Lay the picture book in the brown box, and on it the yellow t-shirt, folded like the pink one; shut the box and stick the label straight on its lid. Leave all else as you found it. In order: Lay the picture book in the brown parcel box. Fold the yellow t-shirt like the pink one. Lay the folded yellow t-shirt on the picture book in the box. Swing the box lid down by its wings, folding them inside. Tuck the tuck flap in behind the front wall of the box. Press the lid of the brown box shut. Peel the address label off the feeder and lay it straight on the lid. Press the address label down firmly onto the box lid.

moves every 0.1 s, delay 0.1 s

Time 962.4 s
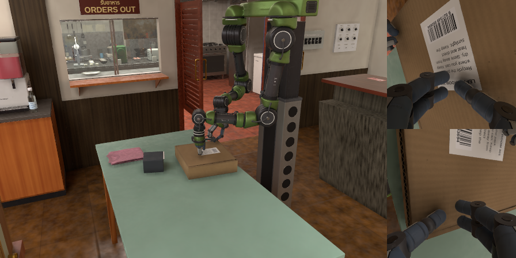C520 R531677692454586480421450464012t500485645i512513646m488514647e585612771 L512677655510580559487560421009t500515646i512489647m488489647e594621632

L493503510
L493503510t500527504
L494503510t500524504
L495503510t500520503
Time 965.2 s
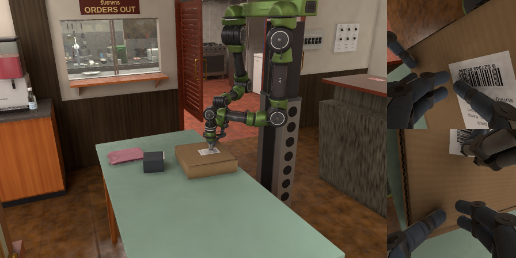C520 R531677692454587480421450464012t500485645i512513646m488514647e585612771 L529677669509580559487560421004t500510645i512489647m488489647e611622631

L510503504
L508501502t500504501
Rt500491503 Lt500505502
Lt500505502
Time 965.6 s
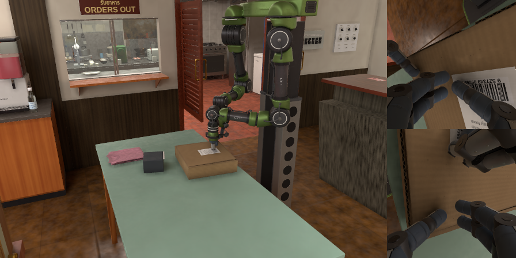C520 R531677692454587480421450464011t500485646i512513646m488514647e585612771 L532678670509580559487560421003t500509644i512489647m488489647e613621630

Lt500506502
hold
Lt500506502
Rt500489502i500502500m500502499 Lt500509502i500498500m500498500
R499501499t500479501i500511501m500510500 L501499499t500519502i500490500m500490500
R499497499t500468499i500519500m500518500 L501495499t500530501i500482500m500482500
R501491500t500458498i500525500m500524500 L501490498t500540499i500475500m500476500
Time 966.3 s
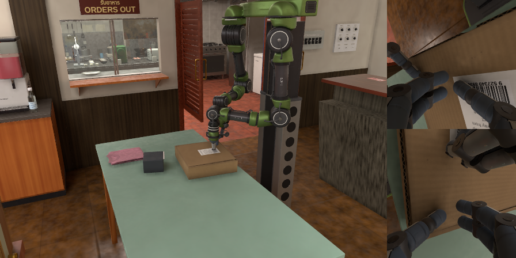C520 R531676691454586480421450465021t500481645i512519647m488519647e585612771 L533677670509580560487560421013t500514644i512484647m488484647e613621630

R502487501t500449494i500527500m500527500 L501486497t500550496i500473500m500473500
R502484501t500448492i500528500m500528500 L502484495t500552493i500472499m500472499
R502482501t500450489i500528500m500528500 L502482494501499500500t500550491i500472499m500472499
R500480502500500502500t500464491i500523500m500523500 L503482491502496499500t500553486i500477500m500474500
